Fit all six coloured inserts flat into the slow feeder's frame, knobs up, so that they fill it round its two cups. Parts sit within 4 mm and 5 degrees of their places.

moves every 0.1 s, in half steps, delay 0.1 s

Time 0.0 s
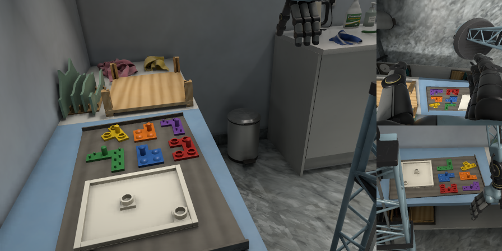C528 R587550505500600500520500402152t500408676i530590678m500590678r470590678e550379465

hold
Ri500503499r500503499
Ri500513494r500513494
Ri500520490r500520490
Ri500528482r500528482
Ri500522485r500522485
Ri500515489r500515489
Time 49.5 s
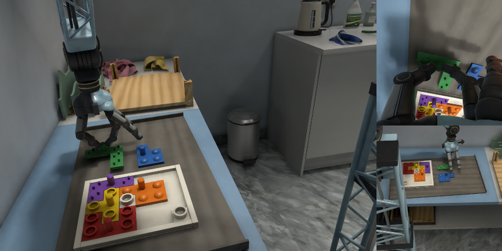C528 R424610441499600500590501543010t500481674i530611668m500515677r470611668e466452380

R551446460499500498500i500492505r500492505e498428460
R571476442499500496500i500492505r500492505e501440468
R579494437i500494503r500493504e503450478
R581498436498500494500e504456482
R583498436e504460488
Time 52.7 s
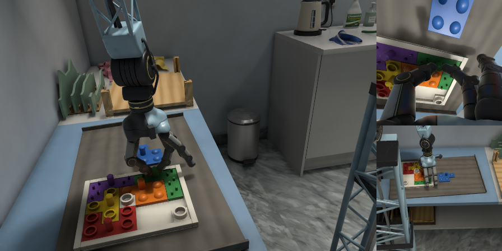C528 R469614407505600500591496541010t500482674i530596676m500515677r470597676e467432380

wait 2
Rt500514495m500477490
Rt500501500m500499500
Rt500499500m500501500
hold
Rt500499499m500500499
hold
Rt500495500i500502499m500504500r500502499
R501496502t500490501i500515492m500511501r500514492
R500476500t500488501i500517490m500511501r500517490
R501456502500496500500t500493501i500516490m500507500r500516490
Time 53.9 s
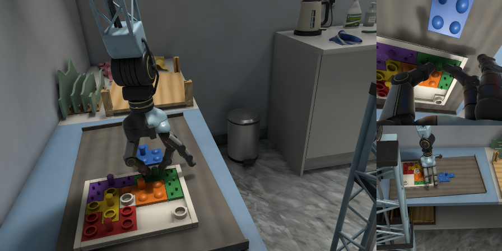C528 R469614407505600500591496541022t500476675i530599675m500521677r470600674e467432380

R496444508500478500500t500498501i500512491m500502500r500513491e506450481
R493444517498454501500i500512490r500510492e507454483
R488460530497434499500i500510492r500507494e506468500
R486478537497422499500r500505496e505486519
R482490543498416501500r500505496
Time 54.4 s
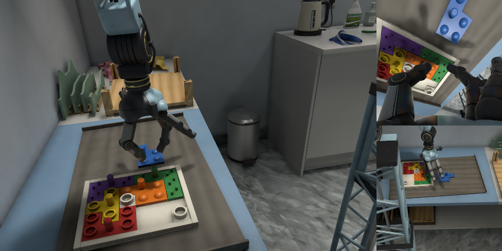C528 R467601411504600501574496567035t500470676i530622659m500528678r470620661e469420378

R482496543498414501500
R483498542498414501500
R483500540498416501500r500502498
R482500543496416501500
R482500543496416501500
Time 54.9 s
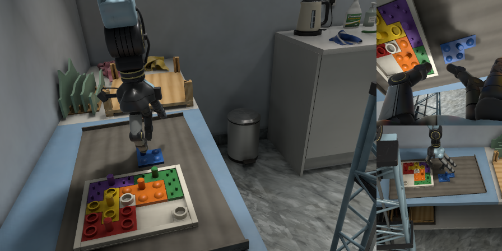C528 R462599422503600502502498600035t500470676i530625657m500528678r470623659e471419390

R482502543497416503500
R482504545497418503500
R481514547497430503500
R481524547497446503500
R486530533498470501500
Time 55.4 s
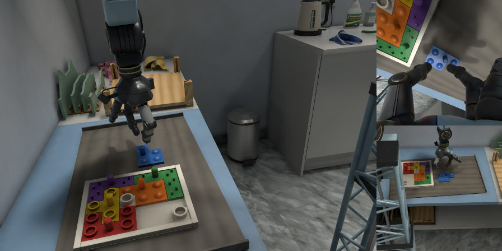C528 R457601434500600501432500573035t500470676i530624657m500528678r470623659e475420407

R491530516
R497520503
hold
R503498501501500502500
hold
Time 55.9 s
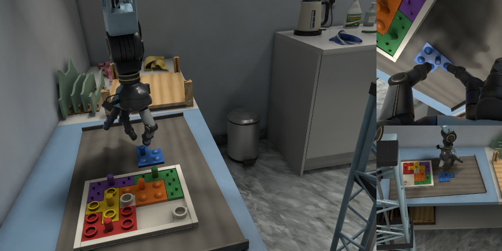C528 R455607439500600500422500563035t500470676i530624657m500528678r470623659e475427411

R500500500
hold
hold
hold
R501512496t500504500m500497500r500502498
R500524494t500505500m500495500
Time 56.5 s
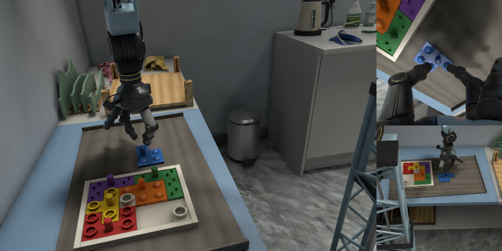C528 R455607439500600500422500563035t500470676i530624657m500528678r470623659e476427412

R501532496t500505500
R499530498t500505500m500495500
R500524500t500505500m500495500
R500516500t500505500
Rt500505500m500495500
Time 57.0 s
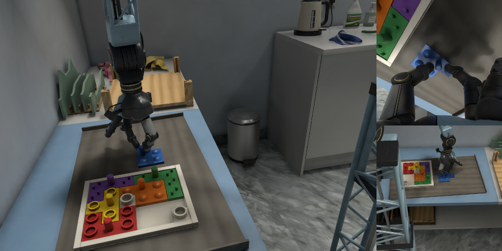C528 R455614438500600500422500563022t500476676i530624657m500522678r470622659e475434413

Rt500499500m500495500
Rt500499500
Rt500501500m500499500
Rt500513496i500498502m500483493r500500499
Rt500524490i500495505m500468483r500497502
Rt500531484i500491507m500457473r500494505
